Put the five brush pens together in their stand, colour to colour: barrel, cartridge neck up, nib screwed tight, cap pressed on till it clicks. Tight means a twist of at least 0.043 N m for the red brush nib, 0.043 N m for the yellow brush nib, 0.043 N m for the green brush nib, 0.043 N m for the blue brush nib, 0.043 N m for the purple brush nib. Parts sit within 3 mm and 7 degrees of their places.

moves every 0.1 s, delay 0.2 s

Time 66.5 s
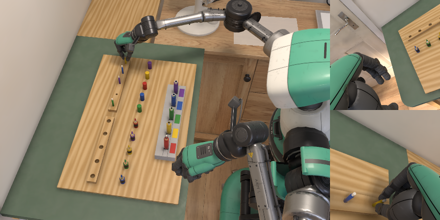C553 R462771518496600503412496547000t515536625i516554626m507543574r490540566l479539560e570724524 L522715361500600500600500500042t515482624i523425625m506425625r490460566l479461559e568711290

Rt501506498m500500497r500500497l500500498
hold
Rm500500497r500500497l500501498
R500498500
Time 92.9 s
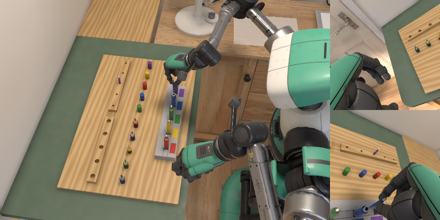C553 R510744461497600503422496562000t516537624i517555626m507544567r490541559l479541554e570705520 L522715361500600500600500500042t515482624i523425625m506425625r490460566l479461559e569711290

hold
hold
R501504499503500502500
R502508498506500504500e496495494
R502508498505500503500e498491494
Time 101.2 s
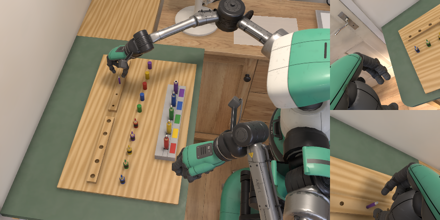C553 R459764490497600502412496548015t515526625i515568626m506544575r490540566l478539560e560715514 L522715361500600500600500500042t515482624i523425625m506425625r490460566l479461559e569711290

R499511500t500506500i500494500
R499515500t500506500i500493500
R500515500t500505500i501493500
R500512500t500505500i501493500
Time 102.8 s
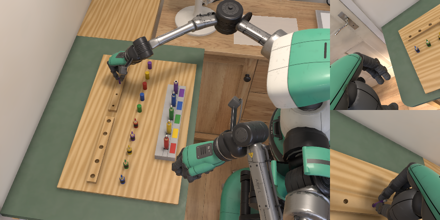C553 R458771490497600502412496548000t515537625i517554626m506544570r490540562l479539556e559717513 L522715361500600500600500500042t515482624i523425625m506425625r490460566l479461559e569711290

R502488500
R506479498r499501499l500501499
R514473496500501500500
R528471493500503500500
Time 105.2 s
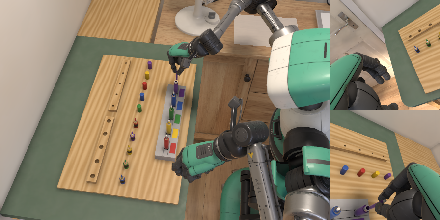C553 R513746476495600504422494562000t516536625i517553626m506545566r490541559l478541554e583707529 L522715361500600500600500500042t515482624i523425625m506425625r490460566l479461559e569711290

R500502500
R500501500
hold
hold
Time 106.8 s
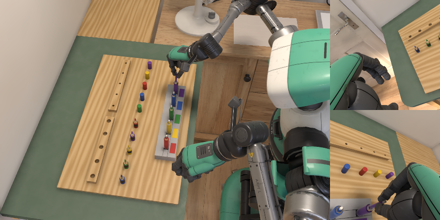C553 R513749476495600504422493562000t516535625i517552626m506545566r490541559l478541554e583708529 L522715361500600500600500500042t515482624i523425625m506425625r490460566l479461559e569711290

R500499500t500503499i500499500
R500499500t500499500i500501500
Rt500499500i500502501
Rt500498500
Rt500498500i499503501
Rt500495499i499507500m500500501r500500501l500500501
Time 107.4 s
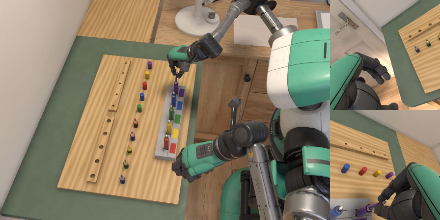C553 R513749476495600504422493562001t515533625i517553626m506545566r490541559l478541554e583708529 L522715361500600500600500500042t515482624i523425625m506425625r490460566l479461559e569711290

R500500499t500492499i498512499m500499504r500500502l500500502
R502501495500500501500t500488499i498518500m500500505r500501503l500500503
R505503490t500485500i499520499m500500505r500501503l500500502
R506506488t500488500i500515499m500500502r500500502l500500502
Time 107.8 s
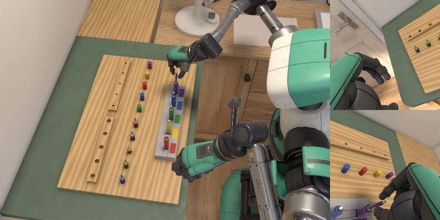C553 R513749476495600504422493562010t515527625i516560627m506544568r490541561l478541555e583708529 L522715361500600500600500500042t515482624i523425625m506425625r490460566l479461559e569711290

R505508490501500501500t500494500m500500502r500500502
R502508494t500499500m500500502
R501507498m500499502r500500502l501499501
R500509500r500499501
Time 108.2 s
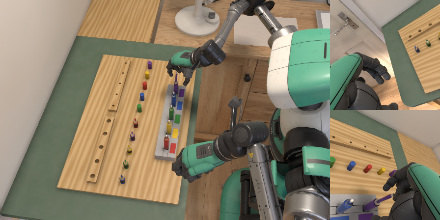C553 R515752471493600505422491562032t515514625i515578626m506544572r490542564l478541557e580708528 L522715361500600500600500500042t515482624i523425625m506425625r490460566l479461559e569711290

R500512500r500499501
R500516500m500500502r500499501l500499501
R500518500
R500521501
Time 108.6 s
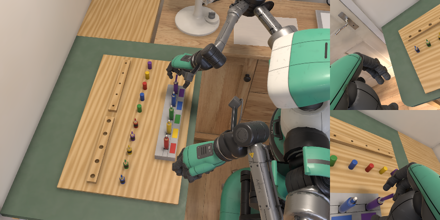C553 R515754471492600506422490562031t515515625i515578625m506543571r490541565l479540558e580709528 L523715361500600500600500500042t515482624i523425625m506425625r490460566l479461559e569711290

R500523501m500501504l501500501
R501524501m499501505
R501523501
R501522500m499500505
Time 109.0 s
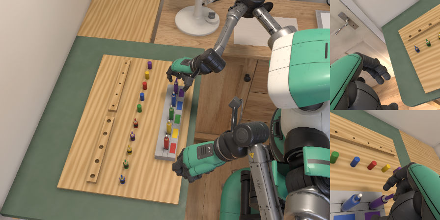C553 R514760471492599506422490562031t515515625i515578625m507544572r490541566l479539560e579711528 L523715361500600500600500500042t515482624i523425625m506425625r490460566l479461559e569711290

R501521500
R501517500m500500505
hold
Rm501499505
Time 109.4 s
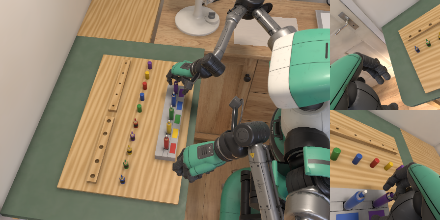C553 R514763471491599507422489562031t515515625i515578625m506544573r490541566l479539560e578712528 L523715361500600500600500500042t515482624i523425625m506425625r490460566l479461559e569711290

hold
R501516500t500503500i500497500m500499504
R501510500t500504500i500496500m500500502l500500499e502499502
R501503501498499497500t500507499i500494499m500500499r500500497l500500498
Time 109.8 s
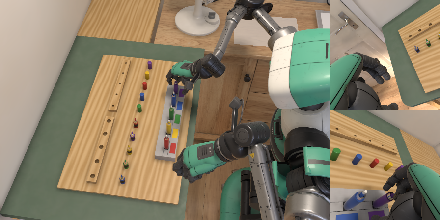C553 R514763471491599507422488562031t515515625i515578625m507544572r490541566l479539560e578712528 L523715361500600500600500500042t515482624i523425625m506425625r490460566l479461559e569711290

R500490501498495497500t500507499i500494499m500500497l500500497
R500477501498491497500t500499500i500501500m500500502r500500501l500500501
R501472500498486497500t500497500m500499503r500500502
R501477500499482497500l500500502
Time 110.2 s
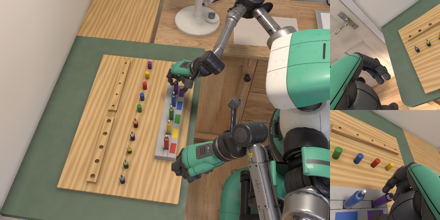C553 R514761471494600505419492559021t515522624i515571625m506544571r490541564l479539558e579711528 L522716361500600500600500500042t515482624i523425625m506425625r490460566l479461559e568711290

R500483500499479497500m500500501
R499487501498479497500
R500491501498481498500
R500494501498484499500
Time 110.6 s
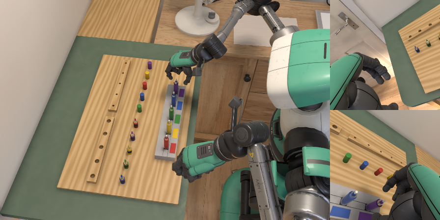C553 R515752471497600503407496536026t515518624i515575625m507543574r490541566l478539560e586711532 L522715361500600500600500500042t515482624i523425625m506425625r490460566l479461559e568711290

R500498500499488499500
R500501500499493499500
R500502500500497499500
R500502500
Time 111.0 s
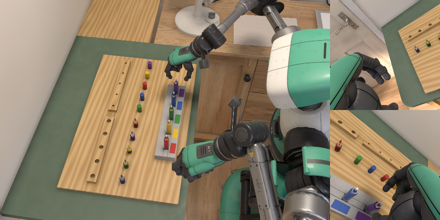C553 R515750471499600500401499516026t515518624i515575625m507544574r490541566l478539560e592713534 L522715361500600500600500500042t515482624i523425625m506425625r490460566l479461559e568711290

hold
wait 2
Rt500497501i500505501m499500504
Rt500491502i502511502m499504521
Rt500480501i505523500m498525542
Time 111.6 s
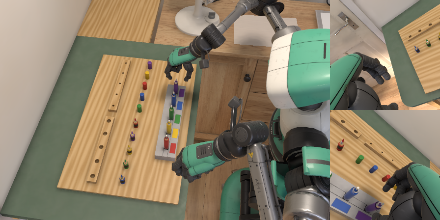C553 R515751471500600501401500515026t515518624i515575625m507544574r490541566l478539560e592713534 L522715361500600500600500500042t515482624i523425625m506425625r490460566l479461559e568711290

Rt501479500i506522499m499549546
Rt500479497i506515498m500557529
Ri504506499m502540510
Rt500493498i502505499m502519500
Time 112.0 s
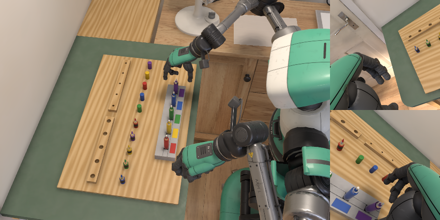C553 R515751471500600501401500515064t515501626i519596626m504564616r490541566l478539560e592713534 L522715361500600500600500500042t515482624i523425625m506425625r490460566l479461559e568711290

Ri501504499m501507499
hold
hold
R497497497500499500500t500509501i500495501m500495500
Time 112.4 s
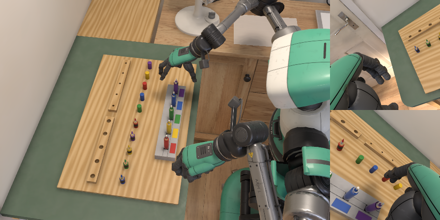C553 R515751471500600501401500515096t515488623i523605625m506605626r490541566l478539560e592713534 L522715361500600500600500500042t515482624i523425625m506425625r490460566l479461559e568711290

R492494493t500515501i500489501m500489500
R483495485499498501500t500515501i500488501m500487500e483490492
R474498478499496502500t500513500i500489500m500488500
R465503471500495503500t500513500i500490500m500488500
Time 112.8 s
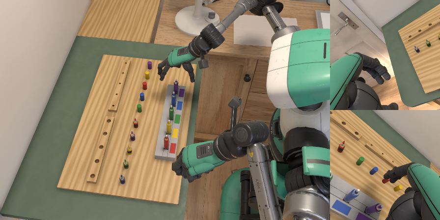C553 R513750470500600500401500514090t515496624i523600626m506601625r490541566l478539560e591712533 L522715361500600500600500500042t515482624i523425625m506425625r490460566l479461559e568711290

R460507467500495503500t500514500i500490500m500488500
R459512465500495503500t500507500i500490500m500488500
R459514465500495504500t500504500i500489500m500489500
R460518466500495504500t500502500i500496500m500495500
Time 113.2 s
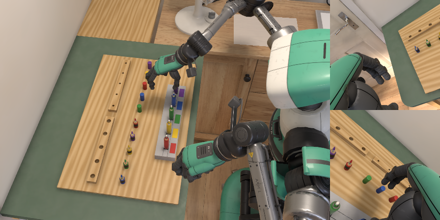C553 R500750459497600500400497508058t515512624i523586626m506585625r490541566l478539560e577709526 L522715361500600500600500500042t515482624i523425625m506425625r490460566l479461559e568711290

R462521468499495503500i500495500m500496500
R469525474499495503500t500503500
R476527480i500496500m500498500r500500499l501500499
R486523489500498502500t500501500i500499500r500499500l501500500e489508489
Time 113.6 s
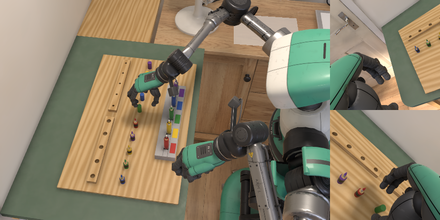C553 R484757446494600500400494501045t515517624i523577626m506576625r490541566l478539560e562710515 L522715361500600500600500500042t515482624i523425625m506425625r490460566l479461559e568711290

R494516495t500501500e496504496
R499508500r500500501
Rm500501500
hold
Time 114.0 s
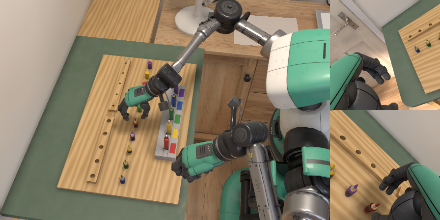C553 R477766440492600500400492497041t515519624i523574626m506574625r490540566l479539559e557713510 L522715361500600500600500500042t515482624i523425625m506425625r490460566l479461559e568711290

hold
R500507502t500503500i500496500m500497500
R500514503501500501500t500505500i500494500m500495500
R501519503i500494500
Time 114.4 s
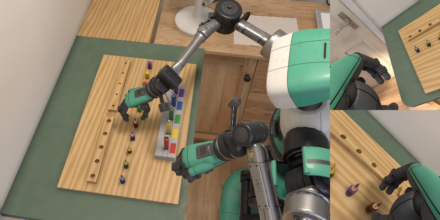C553 R477767440491600499400491497041t515519624i523574626m506575625r490540566l479539560e557714510 L522715361500600500600500500042t515482624i523425625m506425625r490460566l479461559e569711290

R500518501t499504500i500493500m500495500
R500515500t499504500i500493500m500495500
R500510500t500504500i500493499m500495500
R501505500t500504500i500493499m500495500
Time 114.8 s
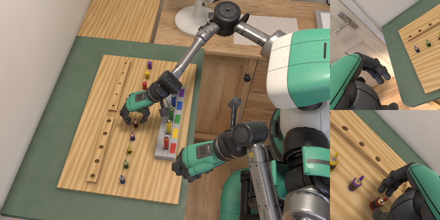C553 R476775441491600500400491497029t515524624i523567626m506569625r490540566l479539560e557716510 L522715361500600500600500500042t515482624i523425625m506425625r490460566l479461559e569711290

R501502500t500505500i500494500m500495500
Rt500505500m500495500
Rt500505500i500495500m500495500
Rt500505500i500499500m500495500
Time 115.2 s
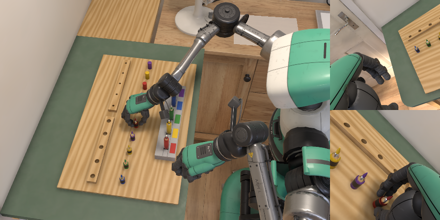C553 R477777441490600500401490497017t515529624i524559626m506563625r490540566l479539560e556718510 L522715361500600500600500500042t515482624i523425625m506425625r490460566l479461559e569711290

R500499500t500500499m500495500
R500495500m500495500
R501488500t500505499i499496499m500499499
R503478497t501510498i499494498m500499498r500500498l500500498
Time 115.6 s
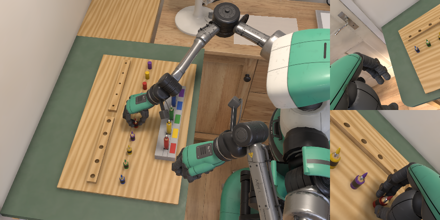C553 R477777441491600500400491497012t515531624i524558626m506558626r490540566l479539560e556718510 L522715361500600500600500500042t515482624i523425625m506425625r490460566l479461559e569711290

R508470493500499500500m500500499r500500497l500500497
R516465485500497500500m500498499
R524466478500495499500t501508498m500497499r500500497l501500497
R530468472500494499500r500500497
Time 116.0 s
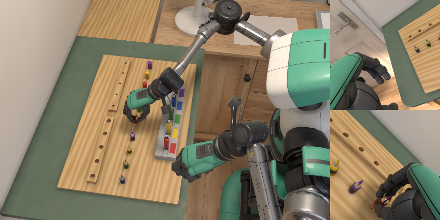C553 R479767439490600500401490496009t515533624i524557626m506558625r490540564l479539558e557715510 L522715361500600500600500500042t515482624i523425625m506425625r490460566l479461559e569711290

R532472469500494500500t501509497i499494498l501501498
R534476468500494500500t501510497m500496498r500500497l500500498e499482491
R534479468500494499500t501511497i499493498l500500498
R532483471500494499500t501511497m500495498r500501497l500500498
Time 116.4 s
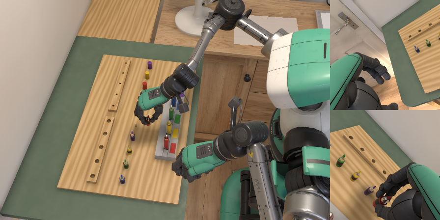C553 R491755427490600499401490488008t515534624i524557626m506557625r490540561l479540555e557708509 L522715361500600500600500500042t515482624i523425625m506425625r490460566l479461559e569711290

R527489474499495499500l500501498
R518496483499497500500r500501498
R509501491
R504502497500499500500r499501498l500501499
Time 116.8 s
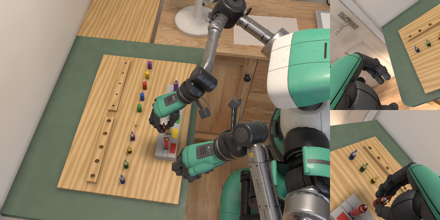C553 R503749416491600498402491481008t515534624i525556626m506557625r490541558l479540552e556703505 L522715361500600500600500500042t515482624i523425625m506425625r490460566l479461559e569711290

hold
hold
Ri498493497r500502499l500501499
R499500500
R499501500498500498500
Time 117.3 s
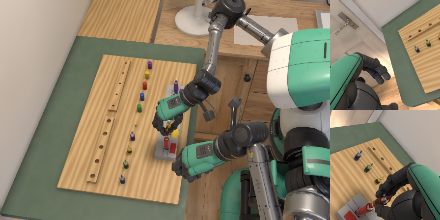C553 R504750415491600498402491480008t515534624i525556626m506557625r490542556l478541551e556703504 L522715361500600500600500500042t515482624i523425625m506425625r490460566l479461559e569711290

R498503501497500496500
R499506501
R500508501499500499500
R500508500
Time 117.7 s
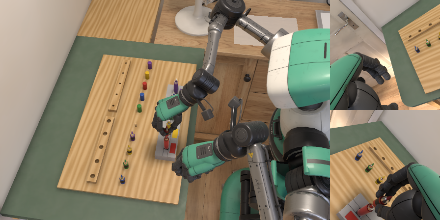C553 R504750415494600496402493480008t515534624i524556625m506557625r490543556l478542550e556704504 L522715361500600500600500500042t515482624i523425625m506425625r490460566l479461559e569711290

R500507500
hold
R501502500
hold
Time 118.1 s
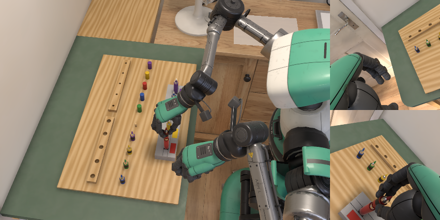C553 R504753415495600495402494480008t515534624i524556625m506557625r490543556l478542550e556705505 L522715361500600500600500500042t515482624i523425625m506425625r490460566l479461559e569711290

hold
R500500500
R500501500
R500502500
R501503500
R501504500
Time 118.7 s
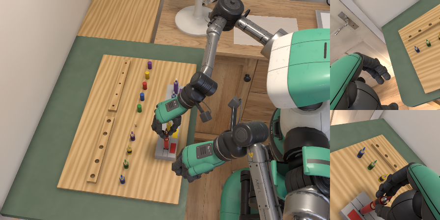C553 R504754415495600495402494480008t515534624i524556625m506557625r490543556l478542550e555706505 L522715361500600500600500500042t515482624i523425625m506425625r490460566l479461559e569711290

R500504500
R500504500
hold
hold
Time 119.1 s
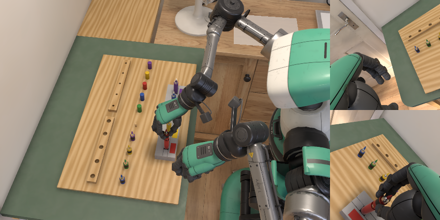C553 R504755415494600495402493480008t515534624i524556625m506557625r490543556l478542550e555706505 L522715361500600500600500500042t515482624i523425625m506425625r490460566l479461559e569711290

R500501500
R500498501
R500496501
R500494500t502511497
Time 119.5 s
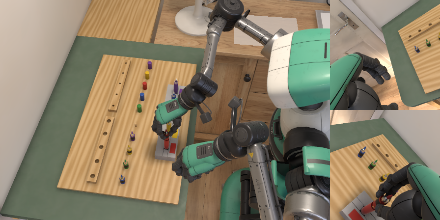C553 R504755415495600495402494480008t515534624i524556625m506557625r490543556l478542550e555706505 L522715361500600500600500500042t515482624i523425625m506425625r490460566l479461559e569711290

hold
hold
R500499500
hold
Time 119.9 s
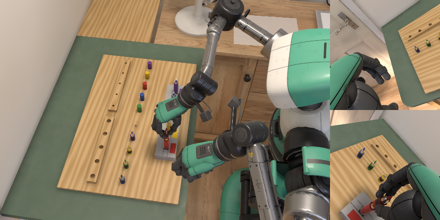C553 R504753415495600495402494480008t515534624i524556625m506557625r490543556l478542550e556705505 L522715361500600500600500500042t515482624i523425625m506425625r490460566l479461559e569711290

hold
R501501501
R501503501
R500504501
R500504500
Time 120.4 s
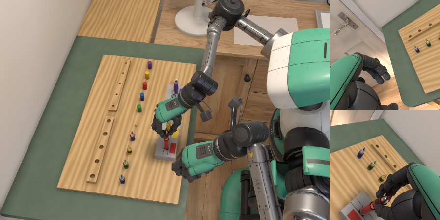C553 R504754415495600495402494480008t515534624i524556625m506557625r490543556l478542550e556705505 L522715361500600500600500500042t515482624i523425625m506425625r490460566l479461559e569711290

R500505500
R500505500
hold
hold
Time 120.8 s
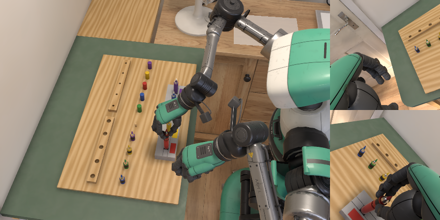C553 R504756415495600495402494480008t515534624i524556625m506557625r490543556l478542550e555706505 L522715361500600500600500500042t515482624i523425625m506425625r490460566l479461559e569711290

hold
R501501500500523500500
R501502499499546499500
R501502498499558500500e479485448
R500502498499559499500
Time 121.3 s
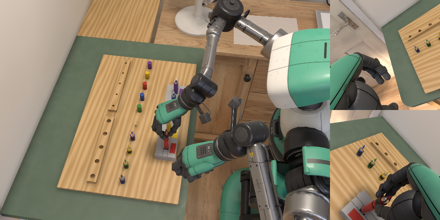C553 R504756415494600495401494490008t515534624i524556625m506557625r490543556l478542550e554706503 L522715361500600500600500500042t515482624i523425625m506425625r490460566l479461559e569711290

R500502499499559499500e488483440 Le500500500
R500502499499559499500e497475438
R500502499499559499500
R500502499499559498500
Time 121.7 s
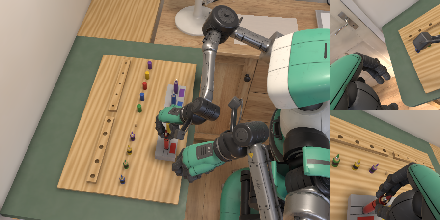C553 R504756415492600498424496565008t515534624i524556625m506556625r490543556l478542550e547700481 L522715361500600500600500500042t515482624i523425625m506425625r490460566l479461559e569711290

R500502500498559497500e497507458
R500503500498559497500e505495458
R500502499498559498500e508493460
R499502499498559498500e507499466
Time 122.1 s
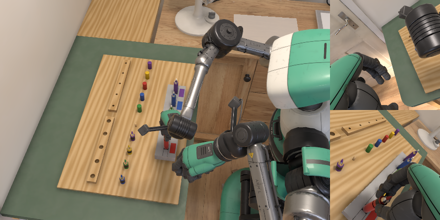C553 R504756415494600502496498600008t515534624i524556625m506556625r490543556l478542550e546698462 L522715361500600500600500500042t515482624i523425625m506425625r490460566l479461559e568711290

R498502500497559497500e505503473
R498502500496555497500e501505486
R498501499497536498500
R499501500499515499500
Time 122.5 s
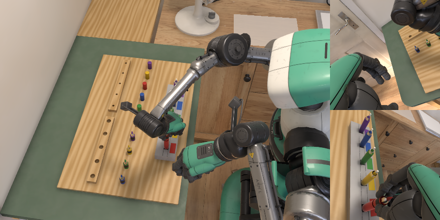C553 R504756415498600502571500571008t515534624i524556625m506556625r490543556l478542550e549697448 L522715361500600500600500500042t515482624i523425625m506425625r490460566l479461559e568711290

hold
hold
R500502499499523500500e493508518
R500502500499545500500e486513536
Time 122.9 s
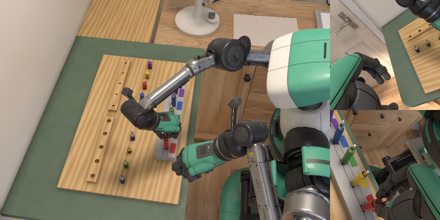C553 R504756415500600500589500545008t515534624i524556625m506557625r490543556l478542550e549698447 L522715361500600500600500500042t515482624i523425625m506425625r490460566l479461559e568711290

R500502502499557499500e487514552
R500501501500558499500e493512560
R500500500500559499500
R500500500499559499500
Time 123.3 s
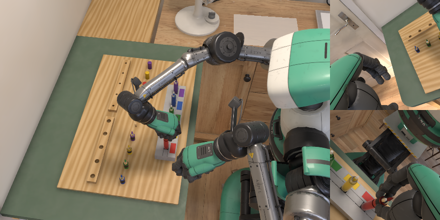C553 R504756415499600500600501497008t515534624i524556625m506557625r490543556l478542550e545702459 L522715361500600500600500500042t515482624i523425625m506425625r490460566l479461559e568711290

R501501500499559499500
R500501500499558499500
R500501500499558500500
R500502500499559500500
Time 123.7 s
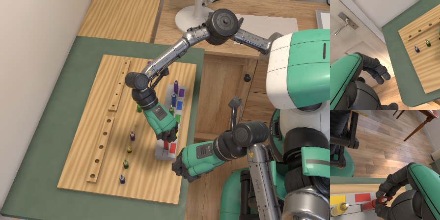C553 R504756414500600501566501425008t515534624i524556625m506557625r490543556l478542550e548699482 L522715361500600500600500500042t515482624i523425625m506425625r490460566l479461559e568711290

R501502500499559500500
R501502500499554500500
R501502500499535500500
R500502500499515500500
